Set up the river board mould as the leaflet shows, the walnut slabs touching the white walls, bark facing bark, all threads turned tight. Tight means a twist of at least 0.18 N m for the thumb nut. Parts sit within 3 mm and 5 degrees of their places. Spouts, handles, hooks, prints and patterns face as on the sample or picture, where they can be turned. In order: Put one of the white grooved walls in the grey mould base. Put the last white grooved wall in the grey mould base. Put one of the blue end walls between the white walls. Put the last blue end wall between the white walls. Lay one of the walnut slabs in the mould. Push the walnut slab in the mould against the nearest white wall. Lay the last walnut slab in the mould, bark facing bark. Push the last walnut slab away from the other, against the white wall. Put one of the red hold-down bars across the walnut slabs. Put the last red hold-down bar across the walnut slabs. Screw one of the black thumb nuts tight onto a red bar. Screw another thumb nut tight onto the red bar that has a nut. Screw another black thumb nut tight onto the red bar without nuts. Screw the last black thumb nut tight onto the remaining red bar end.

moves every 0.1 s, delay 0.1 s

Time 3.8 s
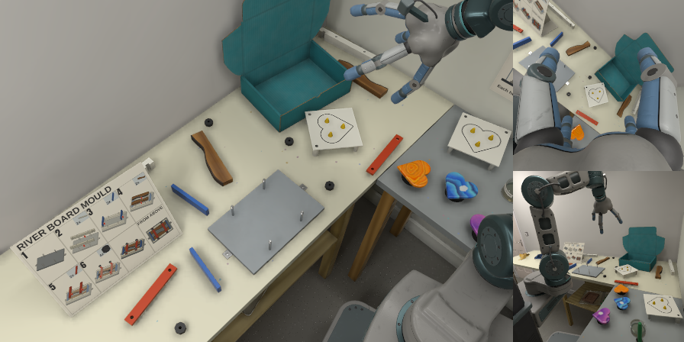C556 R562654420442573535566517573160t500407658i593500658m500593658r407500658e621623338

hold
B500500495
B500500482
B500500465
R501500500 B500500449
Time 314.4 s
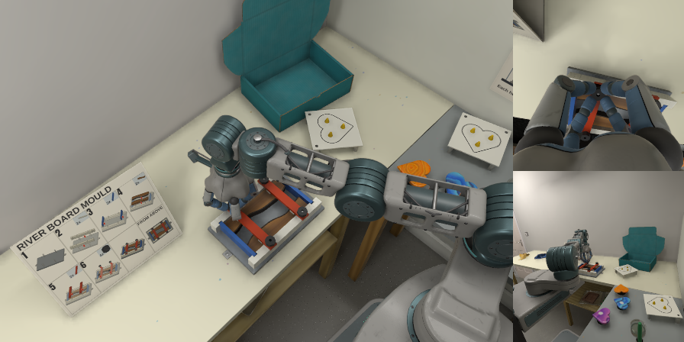C556 R487746389500600499599500514018t500481656i518500655m500518656r482500656e554690365

R500498500500515500500
R499499500500509500500t500515492i478499487m499476486r523499486
R499499501501508500500t500510495i485499492m499483491r516499491
R497498503501508500500t500511494i483499491m499481489r518499489
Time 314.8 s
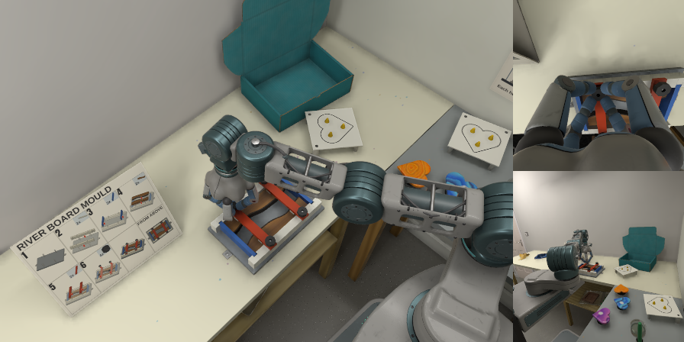C556 R487746389500600499599500489018t500481656i519500655m500518656r482500656e553691364

R499499501500508500500t500514493i480499489m499478487r521499487e507498507
R500499500500508501500t500515492i478499487m499475484r525499485
R500498500500508501500i477499487m499474484r525499485
R500499500500508500500i477499487m499475485r524499485
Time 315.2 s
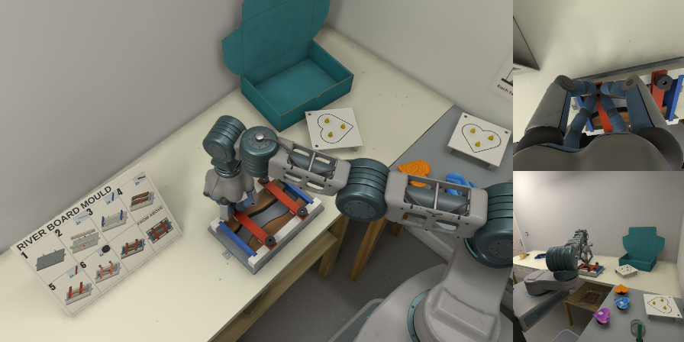C556 R487746389500600500597500476018t500481656i518500655m500518656r481500655e554690365

R500498500500508500500i478499487m499475485r524499485
R500498500500508500500i478499488m499476486r523499486
R500499500500508500500t500509496i486499493m499484492r515499492
R499499500500521500500t500504498i494499497m500493496r507499496
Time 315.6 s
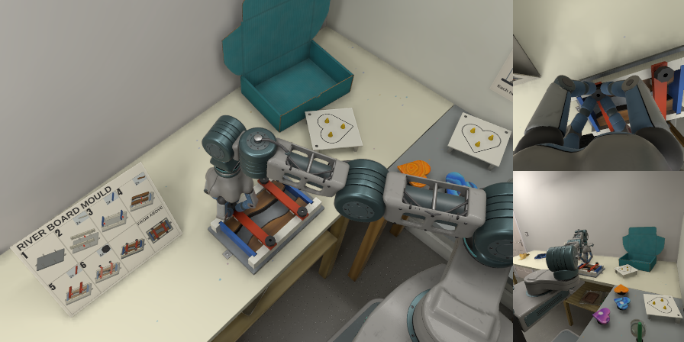C556 R487746389500600500594500465018t500481656i519500655m500518656r481500655e554690365

R499499500500538500500t500499500i501500500m500501500r499500500
R500499500500534500500t500498500i502500500m500502500r498500500
R500499500501516500500t500496500i504500500m500503500r496500500
Rt500492500i508500500m500508500r492500500
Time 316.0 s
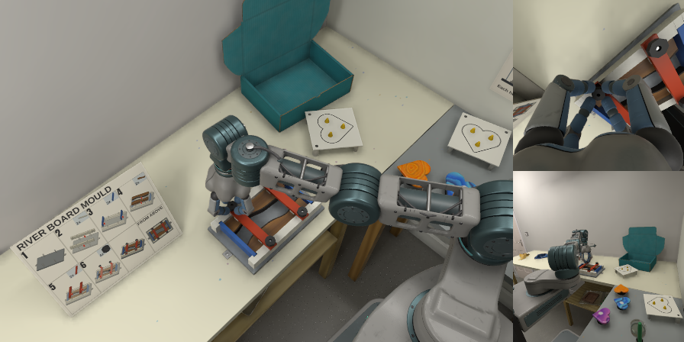C556 R487746389499600499571500430023t500479656i521500656m500521656r479500656e551691363

Rt500492501i508500501m500510500r491500501
Rt500494501m500508501
Rt500497501i504500501m500504501
R500500500500494500500
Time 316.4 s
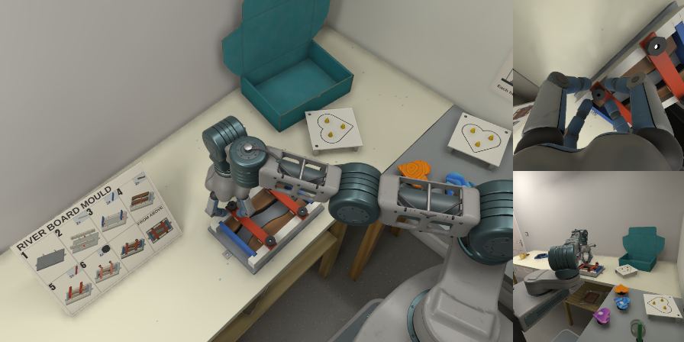C556 R487745389500600500571500429041t500470657i529500657m500530657r470500657e550690363

R500500500500474500500r499500501e497500499
R500500500500456500500
R500500500500448500500
R501499501500447500500
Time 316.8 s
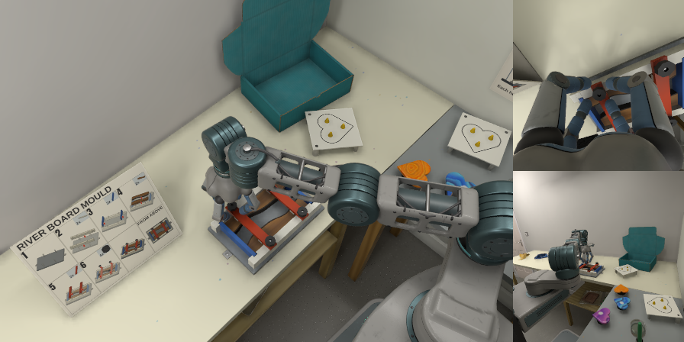C556 R487746389500600500594500467042t500470657i530500657m500531657r469500657e550690363

R501500500500447500500
R500500500500448500500
R500499500499448501500
R501500500499448501500
